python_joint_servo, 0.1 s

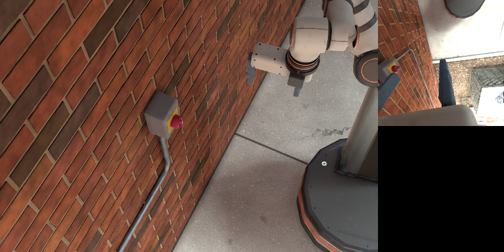R joints 31 145 113 149 -103 15, 236 -337 1224, -3 -3 -100, 4 100 -3, 96. Torso joints 739. Camera 907 -303 2280, -43 -20 -88, -30 95 -6
arm.servo_j([0.538, 2.539, 1.972, 2.599, -1.802, 0.260])
arm.gripper.move(0.096)
torso.move(0.739)

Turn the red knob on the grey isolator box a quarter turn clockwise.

arm.servo_j([0.436, 2.520, 1.961, 2.496, -1.812, 0.352])
